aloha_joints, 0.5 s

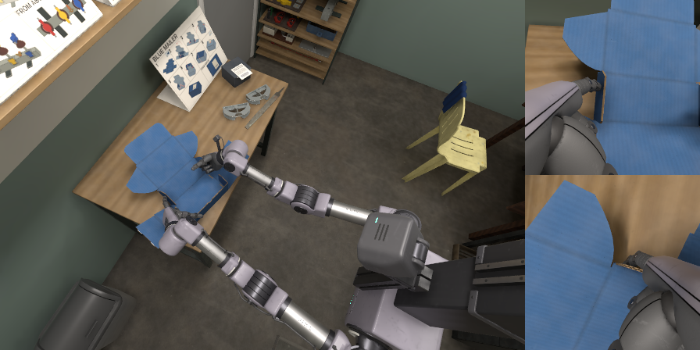R joints 69 -7 38 18 -64 110, 838 -103 921, 55 81 -22, 32 -45 -83, 96, tips 15 -37 107, 29 135 102, 5 40 64, -11 38 59, -27 36 55. L joints 70 -8 36 26 -71 26, 769 52 886, -13 -67 -73, -98 -3 20, 96, tips 17 29 115, 30 -141 99, 5 -40 64, -11 -37 59, -27 -36 55. Torso joints 274. Base. Camera 433 239 1940, 12 -41 -90, -87 -48 10
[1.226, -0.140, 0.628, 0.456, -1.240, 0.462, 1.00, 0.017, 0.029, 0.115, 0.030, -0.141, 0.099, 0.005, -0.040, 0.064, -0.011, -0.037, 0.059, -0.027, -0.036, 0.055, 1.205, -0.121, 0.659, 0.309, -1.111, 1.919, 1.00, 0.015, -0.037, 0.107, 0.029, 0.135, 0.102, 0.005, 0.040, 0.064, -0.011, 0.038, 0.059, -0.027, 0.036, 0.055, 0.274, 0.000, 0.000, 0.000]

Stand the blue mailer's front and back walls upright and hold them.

[1.212, -0.141, 0.644, 0.452, -1.239, 0.466, 1.00, 0.015, 0.025, 0.117, 0.030, -0.142, 0.097, 0.005, -0.040, 0.063, -0.011, -0.037, 0.059, -0.027, -0.036, 0.055, 1.182, -0.105, 0.753, 0.367, -1.253, 1.707, 1.00, 0.015, -0.037, 0.106, 0.029, 0.133, 0.105, 0.005, 0.040, 0.064, -0.011, 0.038, 0.059, -0.027, 0.036, 0.055, 0.274, 0.000, 0.000, 0.000]
